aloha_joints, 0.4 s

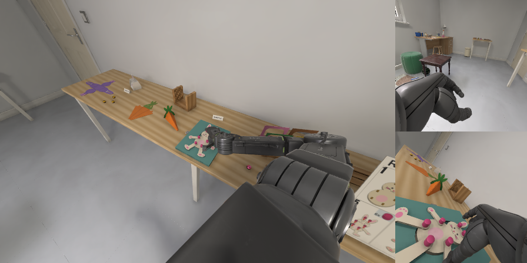R joints -20 69 -11 122 -6 -57 91, 445 -404 60, 35 -11 -93, 82 -45 36, 61, tips 12 -11 103, 13 89 104, 6 36 62, -8 34 56, -18 33 50. L joints -45 42 21 115 20 -24 89, 380 427 19, 56 -43 -71, -61 -79 -1, 14, tips 12 -20 105, 13 -58 105, 6 -37 62, -8 -34 55, -18 -33 50. Torso joints 695. Base. Head -40 46. Camera 112 -52 607, 53 -45 -72, -64 -77 0
[-0.780, 0.734, 0.360, 2.009, 0.347, -0.422, 1.552, 0.18, 0.012, -0.020, 0.105, 0.013, -0.058, 0.105, 0.006, -0.037, 0.062, -0.008, -0.034, 0.055, -0.018, -0.033, 0.050, -0.346, 1.198, -0.200, 2.137, -0.113, -1.002, 1.596, 0.75, 0.012, -0.011, 0.103, 0.013, 0.089, 0.104, 0.006, 0.036, 0.062, -0.008, 0.034, 0.056, -0.018, 0.033, 0.050, 0.695, 0.000, 0.000, 0.000, -0.699, 0.804]

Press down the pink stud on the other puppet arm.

[-0.780, 0.734, 0.360, 2.009, 0.348, -0.422, 1.552, 0.18, 0.013, -0.020, 0.105, 0.012, -0.057, 0.105, 0.005, -0.037, 0.061, -0.008, -0.034, 0.055, -0.017, -0.033, 0.050, -0.359, 1.222, -0.178, 2.160, -0.090, -1.016, 1.598, 0.75, 0.012, -0.011, 0.103, 0.013, 0.089, 0.104, 0.006, 0.037, 0.061, -0.009, 0.034, 0.055, -0.018, 0.033, 0.050, 0.695, 0.000, 0.000, 0.000, -0.698, 0.804]
